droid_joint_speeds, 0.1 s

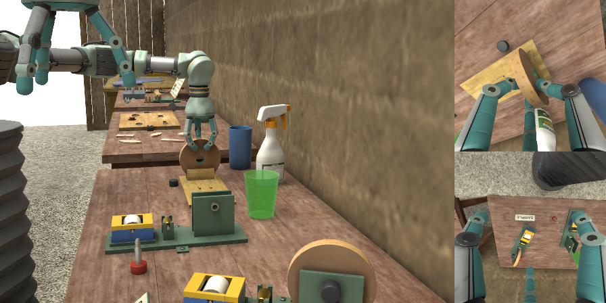R joints 116 24 -86 97 -109 127 122, 445 -78 374, 0 0 -100, 0 100 0, 142, tips 0 -82 147, 71 41 147, -71 41 147. L joints 63 84 -65 67 -124 104 67, 361 695 116, 0 0 -100, -46 89 0, 23, tips 0 18 146, 17 -11 147, -17 -11 147. Torso joints 429. Base. Camera 826 -623 420, -27 94 -23, 96 28 0

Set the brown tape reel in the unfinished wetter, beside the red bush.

[0.00, 0.01, 0.00, 0.01, 0.00, 0.00, 0.00, 0.00, 0.000, 0.000, 0.000, 0.000, 0.000, 0.000, 0.000, 0.000, 0.000, 0.22, 0.03, 0.05, 0.04, -0.27, 0.38, -0.17, 0.95, 0.000, 0.000, 0.000, 0.000, 0.000, 0.000, 0.000, 0.000, 0.000, 0.000, 0.000, 0.000, 0.00]
